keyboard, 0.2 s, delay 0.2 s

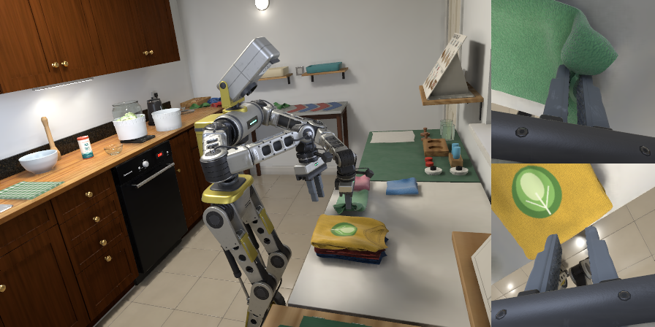R 165 499 1101, 13 98 -11, -67 1 -74, 26. L 319 661 1334, 6 99 14, -36 15 -92, 10. Base. Camera 1501, -4 31 95, 99 14 0

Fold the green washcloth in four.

L> d5 r11 w12 k3 j1 x4
